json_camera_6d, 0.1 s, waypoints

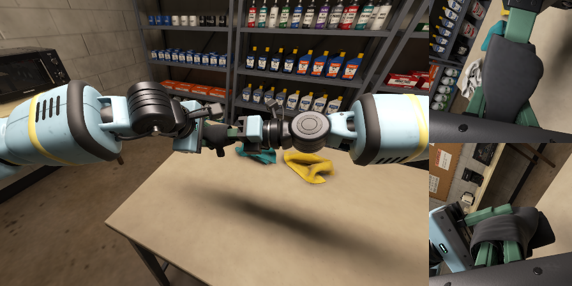R 8 -19 438, -89 1 45, 44 29 85, 9. L -13 -15 464, 45 19 87, -8 98 -17, 30. Base. Head -6 37. Camera 1350, 0 -80 -61
{"right": {"position": [0.008, -0.019, 0.438], "rotation": [0.120, -0.958, 0.259, 0.437, 0.286, 0.853], "gripper": 0.009}, "left": {"position": [-0.013, -0.015, 0.464], "rotation": [0.887, -0.005, -0.462, -0.084, 0.981, -0.173], "gripper": 0.030}, "base": [0.000, 0.000, 0.000], "head": [-0.098, 0.651]}

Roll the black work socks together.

{"right": {"position": [0.010, -0.018, 0.436], "rotation": [0.119, -0.957, 0.265, 0.438, 0.290, 0.851], "gripper": 0.011}, "left": {"position": [-0.012, -0.016, 0.463], "rotation": [0.888, -0.009, -0.461, -0.078, 0.982, -0.170], "gripper": 0.028}, "base": [0.000, -0.001, 0.000], "head": [-0.097, 0.660]}
